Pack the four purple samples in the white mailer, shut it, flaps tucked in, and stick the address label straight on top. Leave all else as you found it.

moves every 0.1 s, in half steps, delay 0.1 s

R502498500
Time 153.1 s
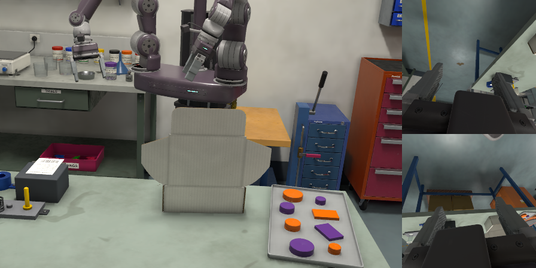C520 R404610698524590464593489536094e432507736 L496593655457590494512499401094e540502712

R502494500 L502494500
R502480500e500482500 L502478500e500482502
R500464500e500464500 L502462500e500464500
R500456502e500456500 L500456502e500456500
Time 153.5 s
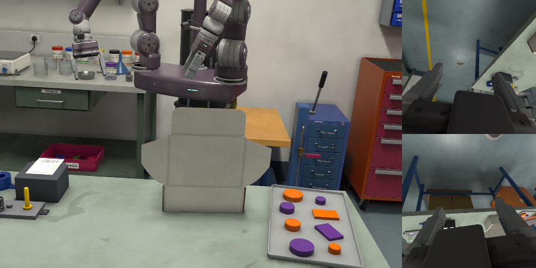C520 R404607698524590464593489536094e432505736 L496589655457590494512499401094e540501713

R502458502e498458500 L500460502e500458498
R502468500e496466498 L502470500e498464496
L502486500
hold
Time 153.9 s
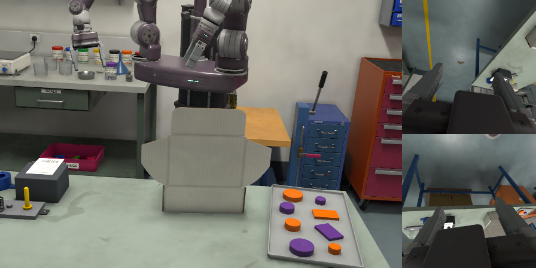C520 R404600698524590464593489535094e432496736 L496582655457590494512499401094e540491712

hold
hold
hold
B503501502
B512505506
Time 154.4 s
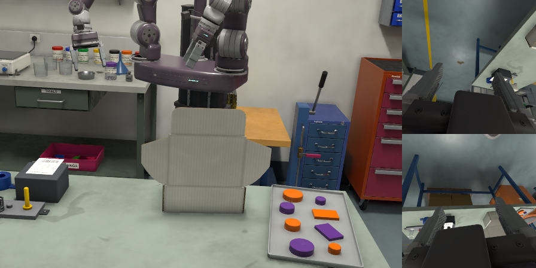C520 R404600698524590464593489536094e432496736 L496582655457590494512499401094e540491712

B525510513
B537515520
B546519525
B552522528
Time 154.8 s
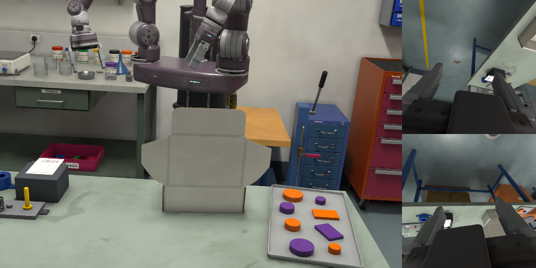C520 R406600681526590465591489540094e432496715 L500582642457590491516498401094e541491697

B555523529
B554522529
B550521527
B542518523
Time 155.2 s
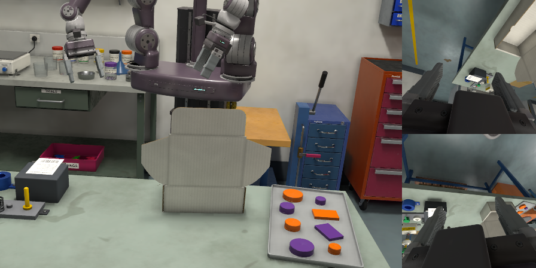C520 R412600645529590468587489548094e435496684 L510582616458590488525499403094e546491676

B532513517
B521508511
B509504505
hold
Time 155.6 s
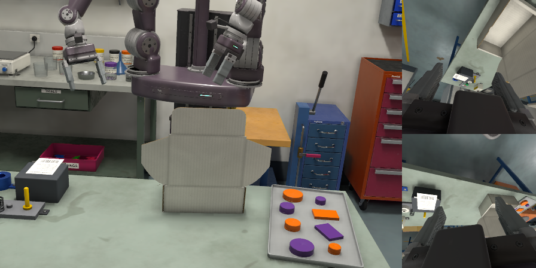C520 R417600627530590470585489552094e438496671 L516582602458590486529499404094e548491668

hold
hold
hold
hold
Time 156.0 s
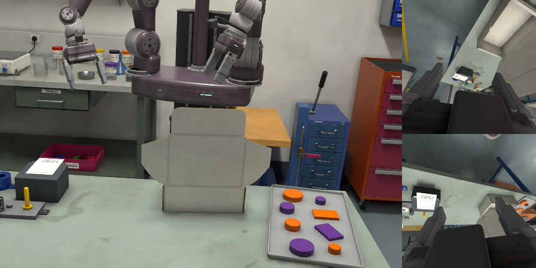C520 R417600629531590469585489552094e438496671 L515582604458590486529498404094e548491668

hold
hold
hold
hold
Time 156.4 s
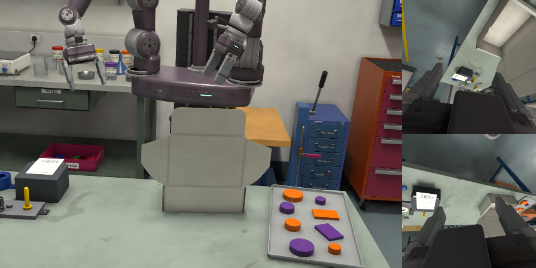C520 R417600628531590469585489552094e438496671 L516582603458590486529499404094e548491667

R500498494502490508500 L520508485494508496500
R498496488504480516460 L537516471486518490500
R496496484507474520460 L549520461482524486500
R496496484507472522460 L553522459480524487480
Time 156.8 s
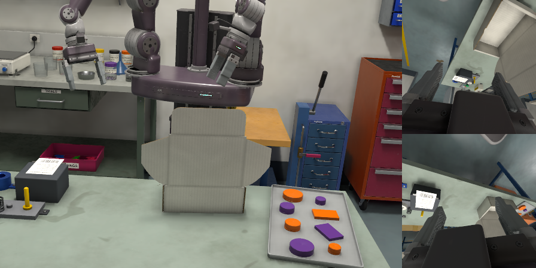C520 R416599627526593474580494560094e439496670 L521584599461591483520491403094e548491663

R496494484507472524500 L555524459478524487500
R496494484507472524500 L555522459478526485500
R496494484507470524469 L555522459478526485500
R494494482507470524500 L555522457478526485500
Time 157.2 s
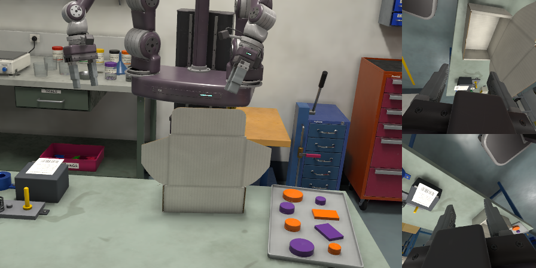C520 R415599623514598484565503576054e442495669 L532589589467591476499474403074e548492655

R494494482507470522500 L555522457478526485500
R496494482505470522500 L555522457478526485500
R496494482503470522500 L555522457478526485500
R496494482503468520500 L555522459478526485500
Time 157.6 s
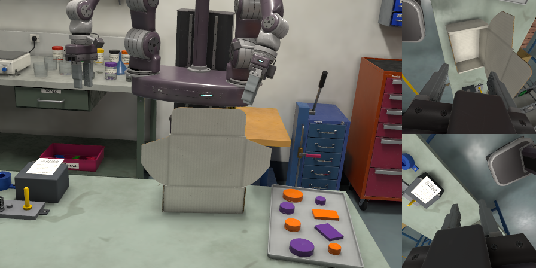C520 R414597618499600490545509589036e445495667 L544594579471590467477460411074e552495646

R498494482503468520500 L553522459476526485500
R498494482501468520500 L553522457476524485500
R498496482498468518500 L553520457478524483500
R497496480498468518500 L551520457478526483500
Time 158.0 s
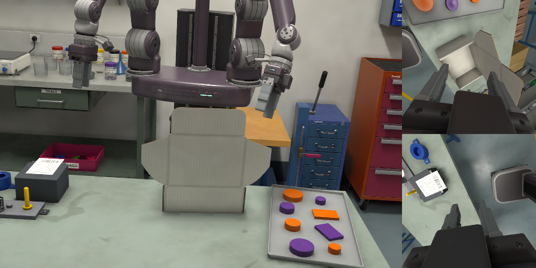C520 R413596614486599490519513597036e446495666 L556600570473587458456450426074e557499638

R497494480498468518500 L549524455478526485500
R497494480496466518500 L547526451480526483500
R499496480496466516500 L545530447481526480500
R501496480496466514500 L541534445481526480500
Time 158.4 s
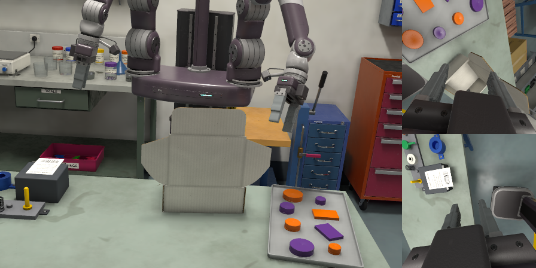C520 R413596609476596484492515599036e448495666 L567605559475583450435447445074e563507629

R502496482494466514500 L536538441483526478500
R504498482494466514500 L532542437485526476500
R506498482494466514500 L524546431487526476500
R505496480494464512500 L518552427489524474500
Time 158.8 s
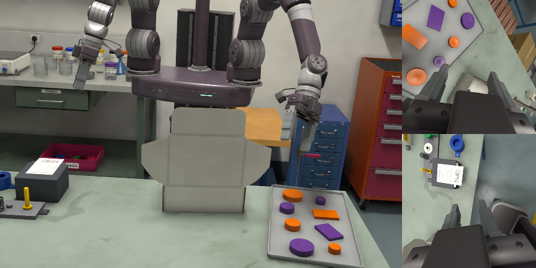C520 R413595604471592474465516592036e449495667 L574615545477581446418454465074e569519618

R505498480494464512500 L510558424493522472500
R508500482492464512500 L504564420497520470500
R510500482492466510500 L496564418499518470500
R510500482492466508500 L490564420501518470500
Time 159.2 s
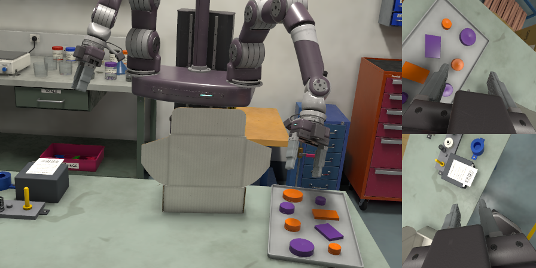C520 R415595599472588461440515578036e449496667 L576629528485584448406472481074e568533603

R512500482490464508500 L490564420501516470500
R514502484490464508500 L490560422499516472500
R516502486492464508500 L490552432499514476500
R516502486492466506500 L491540446499510480500
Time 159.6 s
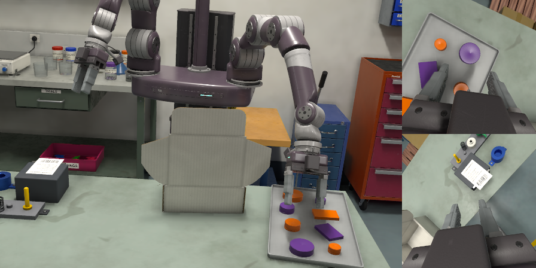C520 R418596595478583449420514558036e448495666 L574643511497587450400492494074e564549590

R510500492494480502500 L495520470498504488500
R502500500498494500500 L496504492
L498496502498500498500
R498498506500500500500
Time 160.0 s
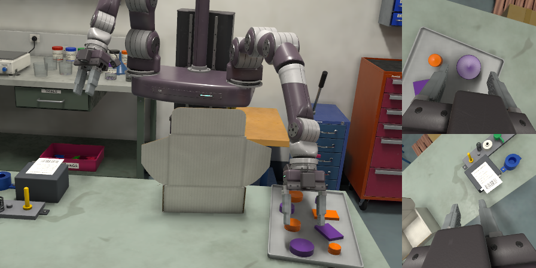C520 R420596593483581444413514547036e447494665 L574647505501587450400500497074e563554588

hold
R500500500
hold
hold
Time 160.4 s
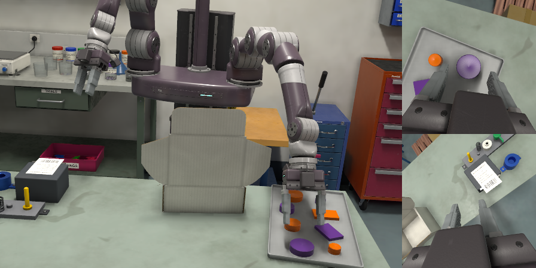C520 R420596593483581445413514547036e447494665 L573647505502587450400500497074e563554587

hold
hold
R498498504 L498496504
R496498506
hold
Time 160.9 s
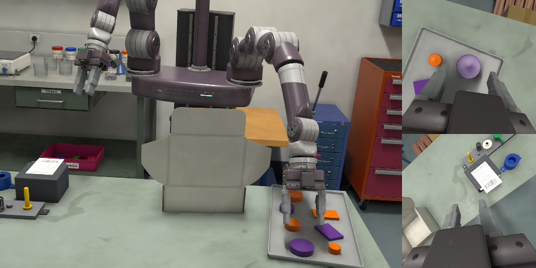C520 R420596593483582445413514547036e447494665 L573647505502587450400500497074e562553588

hold
R500498502 L500496502
hold
R500498502 L500510494500496500500
L501534480500486500500
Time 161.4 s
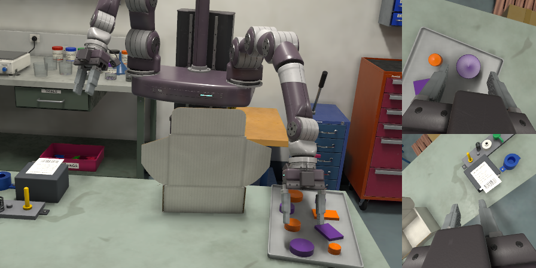C520 R420596593483581445413514547036e447494665 L573647505502587450400500496074e562553588

L501548476500484500500
L500548482500490500500
L500538492498494500500
L500526498
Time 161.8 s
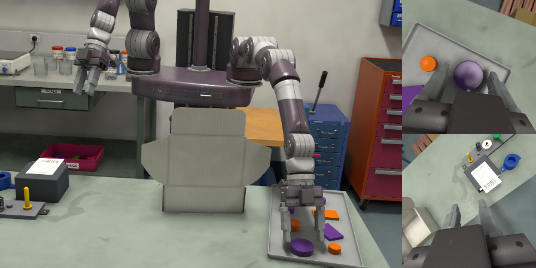C520 R420596593483582445413514547036e447494665 L574658501506587451401500487074e561566585

L498514500
L498504502
L500500502
hold
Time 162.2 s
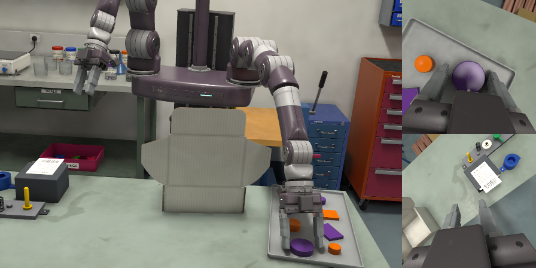C520 R420596593483581445413514547036e447494665 L574661500506587450401500487074e561570585

L500498502500500500482
hold
hold
L500498502500500500494
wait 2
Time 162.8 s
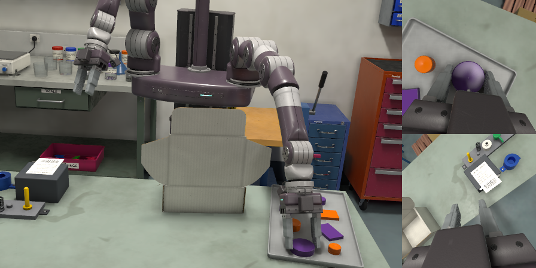C520 R420596593483581445413514547036e447494665 L574661500506587450401500487059e561571585

R508500494496484502500 L498462510502500500500
R516502486492468506500 L499430522504502500500
R518504486492464506500 L501430556512504502500
R520504487492464504500 L503450594522504503500
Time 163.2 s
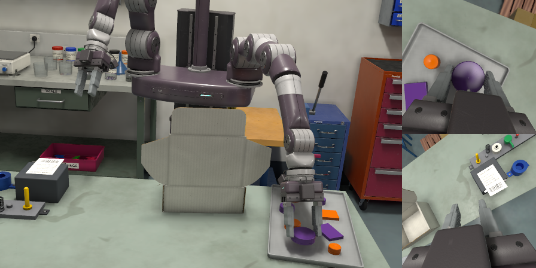C520 R422597590491579439405512529036e445495663 L574651506506588454401500488059e562556587

R522504487492462504500 L503460612526504503500
R522504487492462504500 L505466616528504503500
R522504487490464504500 L505468616528506503500
R524506487490464502500 L503468616528506503500
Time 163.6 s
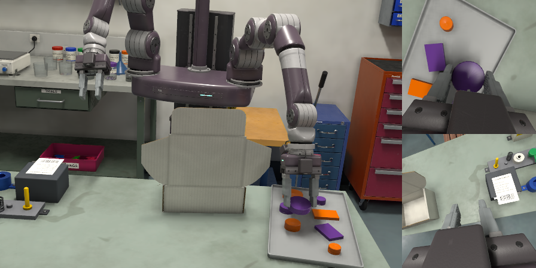C520 R427598587507575434400509501036e442497659 L575643530502596470400500492059e564538594

R524506487492464502500 L501468616528506503500
R524508489492462502500 L495470614526506503500
R526508489492462502500 L473470607522508503500
R526508489494464502500 L449472595514510504500
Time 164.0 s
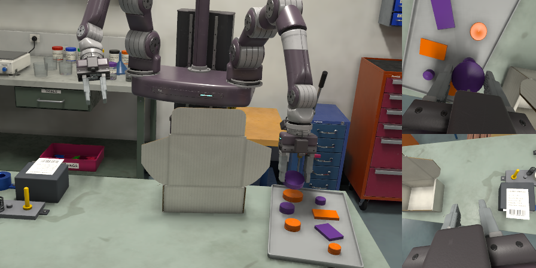C520 R433600584524572435404507472036e437500653 L573637554499599487400499496059e563525602

R526508491494464502500 L422478566504510502500
R526508491494462502500e490510482 L401486539494510502500e446466513
R526510491496462500500 L390492513488510502500
R528510491496462500500 L390498497482510502500
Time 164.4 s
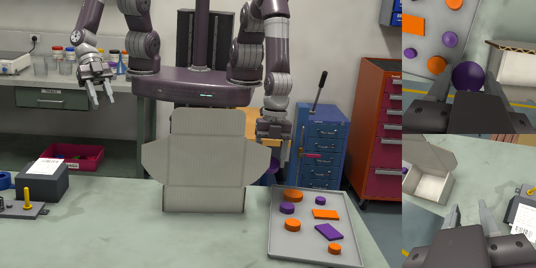C520 R439602582541570442416504446036e434504648 L553634563498599484400498503059e552517607

R528510493496462502500 L388498491480512503500
R528510495496464502500 L392496493480512503500
R524508497498470500500 L408494494484508502500
R520506497498476500500e496510488 L424494492486506502500e450496493
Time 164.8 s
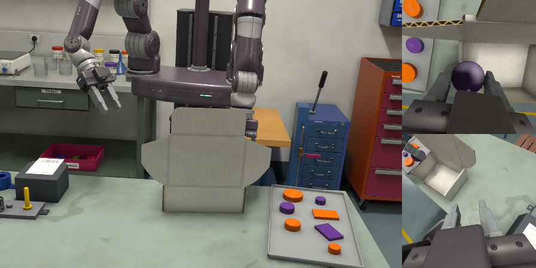C520 R445605580554570453434501425036e432508641 L531634561495596471401498511059e539516608

R518506498498478500500e495514478 L432496492488506500500e472496493
R522508495500474500500e496508486 L422496492486508500500e448504501
R526512495500468502500e499520468 L404494491482508500500e466502505
R528512495498464502500e499510480 L402496491482508500500e436512512
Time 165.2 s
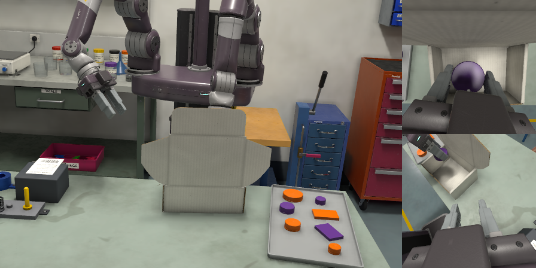C520 R449607579562570465451501413036e432511636 L514634559493592462401499516059e528517608

R528512497500464502500e503526464 L412496492484508500500e464508507
R522510497500470502500e501514480 L440496496488506502500e462510507
R514504500500486500500e502512484 L472496499e484504502
hold
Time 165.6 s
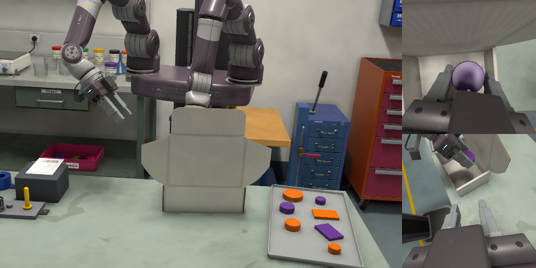C520 R453609578567571478469500405036e432515631 L500634558491589455402500520059e520519609

hold
R500498502
hold
hold
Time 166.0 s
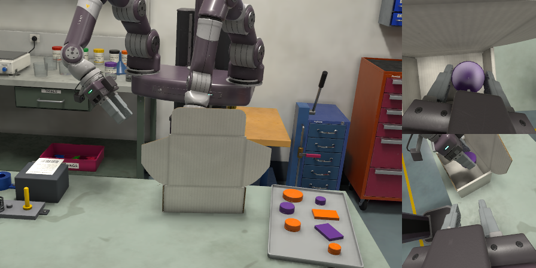C520 R454609578567571478469500405036e432515631 L500633558490588454402500520059e519519610

R502498500 L504500500
hold
hold
hold
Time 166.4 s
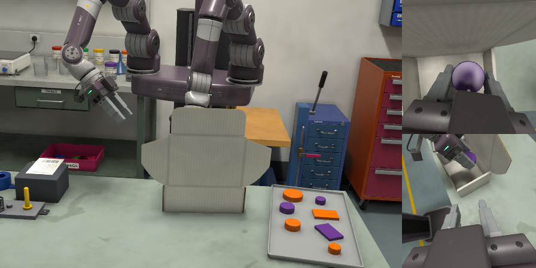C520 R454609577567571478469500405036e432515631 L500633558490588454402500520059e519519609

R514504500500484502500 L500520482
R524510497500468502500 L499544466498498498500
R526512493500468502500 L501568474
R520510495500476502500 L502586492
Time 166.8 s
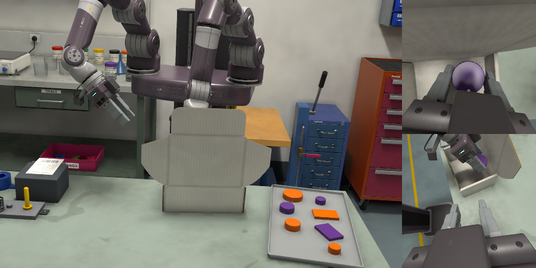C520 R457611577569572489483500401036e433518627 L500640553492588454402501519059e518524606

R512504502500486500500 L502584502
L502572506
L502550504
L500528502500500502511
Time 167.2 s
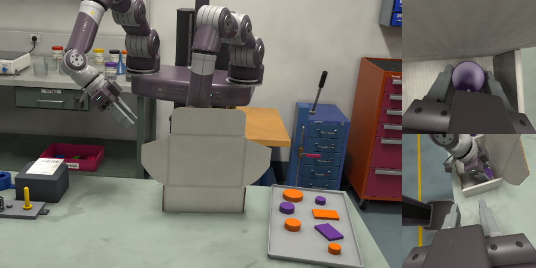C520 R459612576569572495492500400036e435521624 L500659553492588454402501519059e515542598

L502512502
hold
hold
L500498502
hold
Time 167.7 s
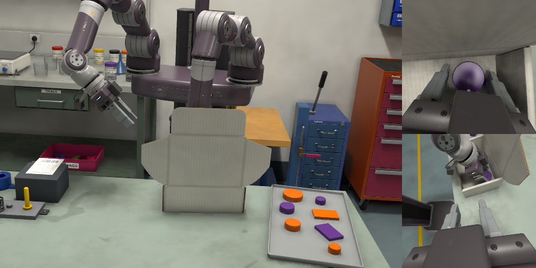C520 R459612576569572495492500400036e434521624 L500660553491588454402500519070e515543597

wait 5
R504498502
hold
hold
hold
L502464502
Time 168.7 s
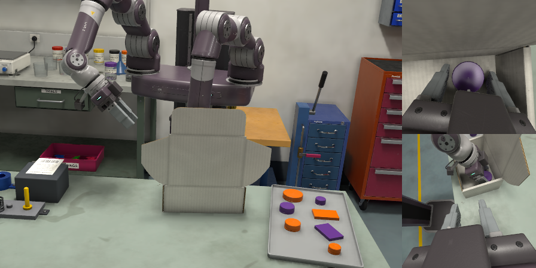C520 R459612576569572495492500400036e435521624 L500660553491588454402500519070e514543597

L502430502
R500496504 L506410502
L516406504
L546426507500494500500
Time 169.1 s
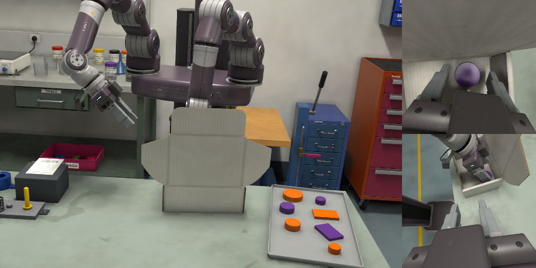C520 R459612576569572495492500400036e435520624 L501645553491588454402500519070e519528603

L576452510500488500487
L596476511498486498500
L604494515498486498500
L606500515500484500500
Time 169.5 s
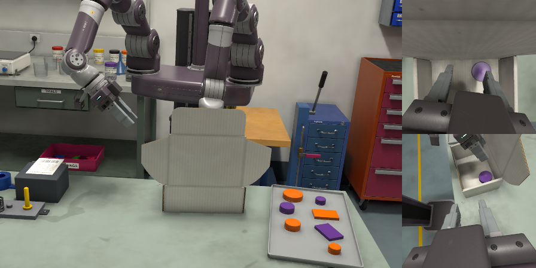C520 R459612576569572495492500400036e435521624 L515636554494588452401500513057e527521606

L606500515500484500500
L606502515498486498500
L606502515498484498500
L606502509498484500500
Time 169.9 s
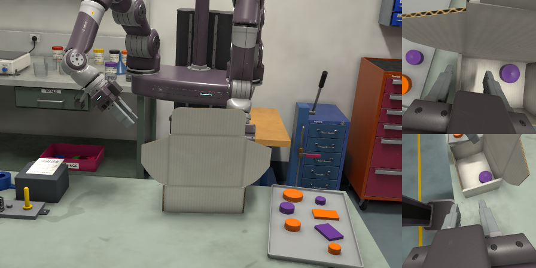C520 R459612576569572495492500400036e435521624 L541637557500587451400500501057e544520604

L606502503498484500500
L604506489498482498500
L601510475500482498500
L595514459500482498500
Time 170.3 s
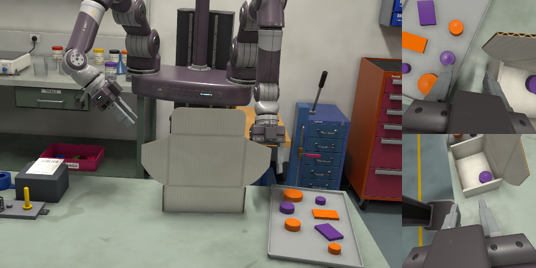C520 R459612576569572495492500400036e435521624 L563638556506587451401500489057e559522603

L587516446498482498500
L576518434498484498500
L570518426498484498500
L564520424498484498500
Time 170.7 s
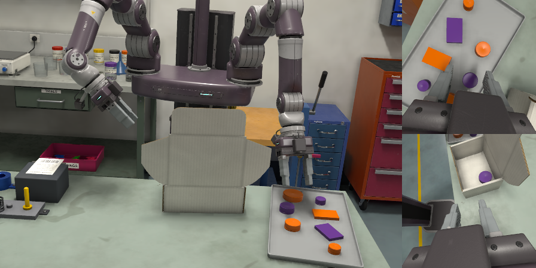C520 R459612576569572495492500400036e435521624 L580642545511587451402500478057e566528600

L560520424496486498500
L550516435496488498500
L541512451498490500500
L521506475498494500500
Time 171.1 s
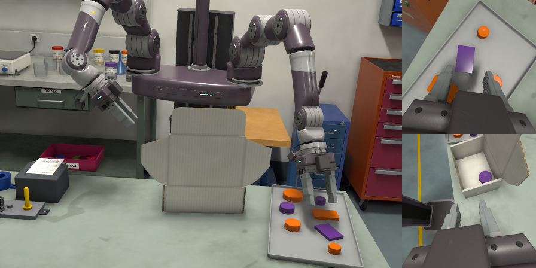C520 R459612576569572495492500400036e435520624 L592646528517586452405500468057e571539594

L506500494
hold
hold
hold
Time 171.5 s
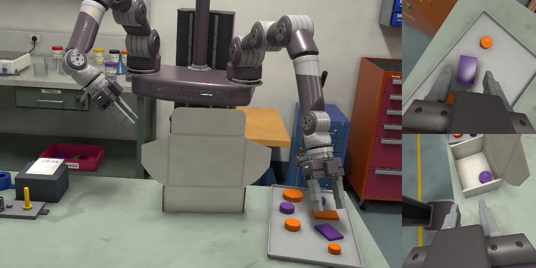C520 R459612576569572495492500400036e435520625 L595647525518585451406500466057e572542593

hold
L504526496
L508550490500498500500
L508554490
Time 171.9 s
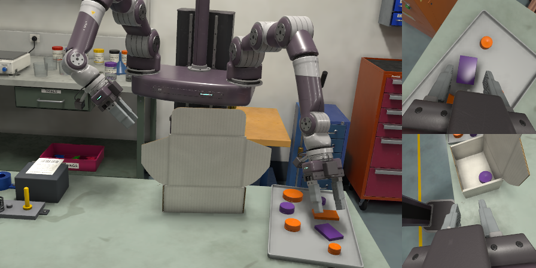C520 R459612576569572495492500400036e435520624 L596651524518586451406500465057e573548591

L504544492
L502532496
L500522500
L500510504
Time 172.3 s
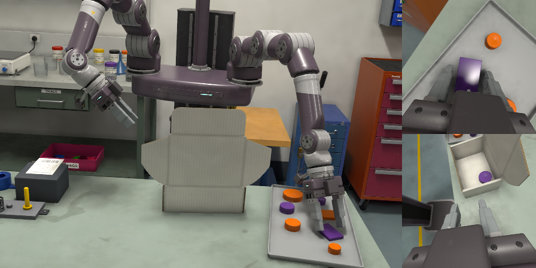C520 R459612576569572495492500400036e435520625 L597660522518586452406500465057e573556589

hold
hold
L500498504500500500482
hold
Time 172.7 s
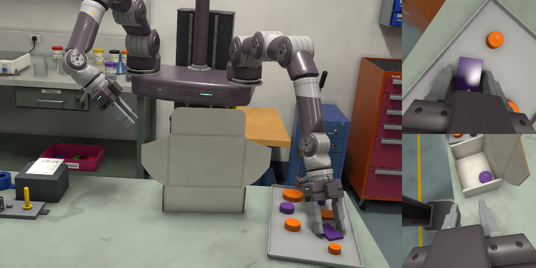C520 R459612576569572495492500400036e435520624 L597661522518586451406500465052e573556589

hold
hold
L498498504500500500494
hold
L500498502
